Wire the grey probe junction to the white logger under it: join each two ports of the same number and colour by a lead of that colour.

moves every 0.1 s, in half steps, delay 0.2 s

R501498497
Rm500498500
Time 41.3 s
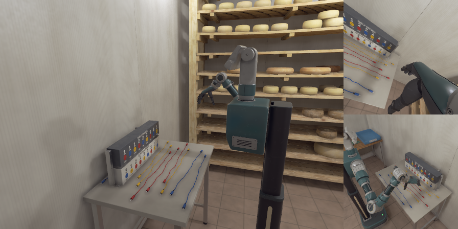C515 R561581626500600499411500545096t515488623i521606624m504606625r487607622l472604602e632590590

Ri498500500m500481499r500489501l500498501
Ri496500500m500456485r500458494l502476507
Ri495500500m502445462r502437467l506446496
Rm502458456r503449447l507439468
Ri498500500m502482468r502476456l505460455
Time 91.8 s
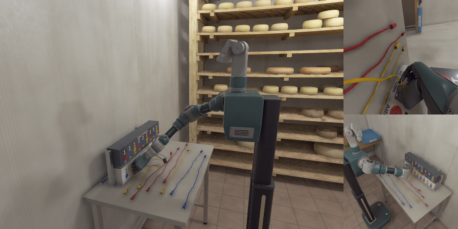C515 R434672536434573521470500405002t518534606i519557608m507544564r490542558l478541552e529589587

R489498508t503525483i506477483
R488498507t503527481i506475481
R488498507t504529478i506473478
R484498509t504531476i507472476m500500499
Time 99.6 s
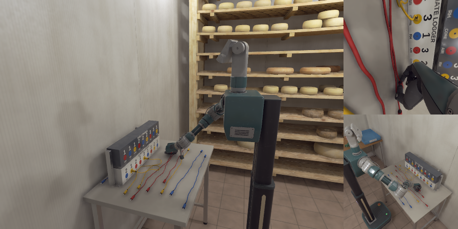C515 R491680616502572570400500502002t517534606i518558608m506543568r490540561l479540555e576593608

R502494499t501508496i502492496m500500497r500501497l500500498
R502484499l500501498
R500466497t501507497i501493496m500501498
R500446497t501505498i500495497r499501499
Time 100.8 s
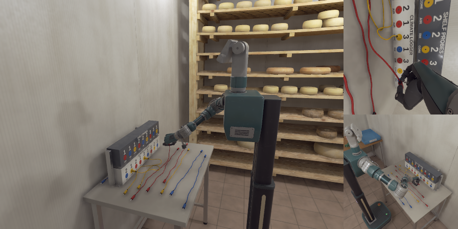C515 R487657607487572569402500482002t517534607i518557608m506544564r490542558l478541552e581581613

R466512430500462500500
R466516430500462500500
R468516432498462501500m500500501
R468518432498462501500
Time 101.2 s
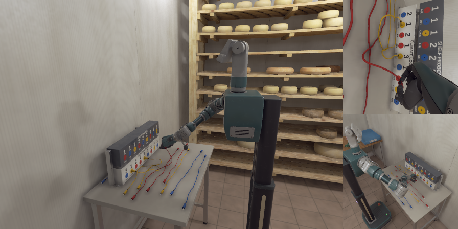C515 R479658592470572563410500456002t517534606i518557608m506544564r490542558l478541552e579582613

R466518430500462500500
R466518430500464500500
R466518430500464500500
R468518432498462501500e457504489
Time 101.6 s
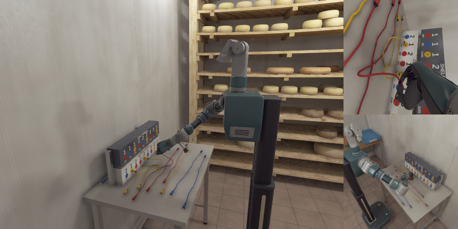C515 R471661578454571552425500433002t517534606i518557608m506544565r490542558l478541552e573586610

R467518438497462500500e452500488
R462518448499462498500t500505498i501495498
R458522466500464500500t500506497i501494497m500501499r500500499l500500499
R455524489500468500500t500505498i501495498
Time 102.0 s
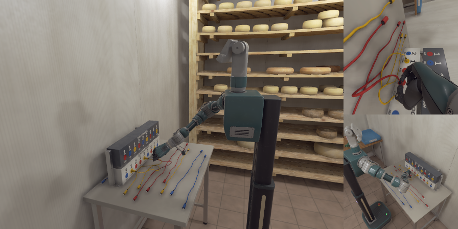C515 R464666564441572537446500416002t517534606i518557608m506544565r490542558l478541552e564588608

R455522503498474501500
R454514511498482501500l501500500
R465510510500490500500t501504498i501496497m500500501r500500501l501500501
R476504508
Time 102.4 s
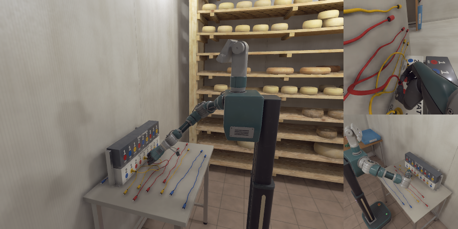C515 R454671562434572524466500406002t517534606i519557609m506545564r490542557l478541552e553586604

R488502504
R496500501
hold
hold
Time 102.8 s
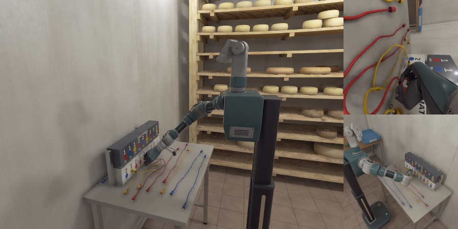C515 R449672563434572522468500405002t517534606i519558608m506545565r490542558l479541553e548586602

hold
hold
hold
hold
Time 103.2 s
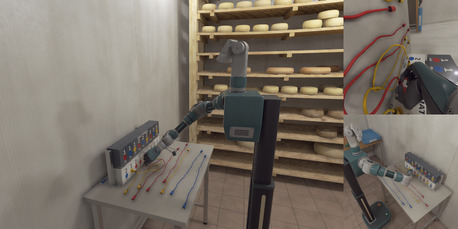C515 R449672563434572522468500405002t517534606i519558608m506545565r490542558l479541553e548586602

R493498500
R482498503500498500500
R482498503
R488498501
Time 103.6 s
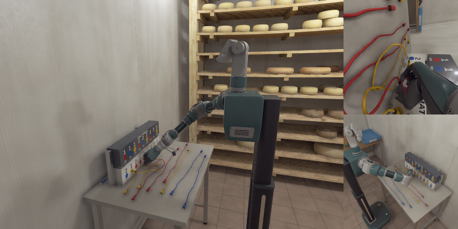C515 R448672563434572522468500405002t517534606i519558608m506545565r490542558l479541553e547586602

R496500501
R496498501501500502500
R494498499
R494498499
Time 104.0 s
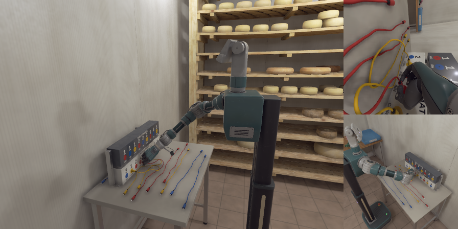C515 R445672564434572521469500405002t517534606i519557608m506545565r490542558l479541553e545585600

hold
hold
hold
R499498498t500508496i501492496m500499501r500500501l500499501
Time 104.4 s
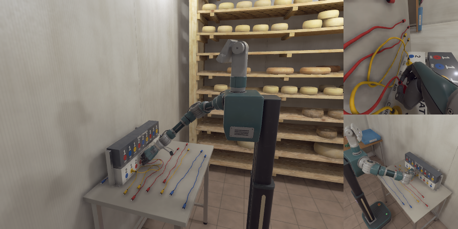C515 R444672565433571522469500405002t517534606i519558608m506545565r490542558l479541553e544585600

Rt501513493i502488493
R497496500t502516491i503485491m500500499r500500499l500500499
Rt502519489i504482489r500501498
R494496502t503522486i505480486m500501498
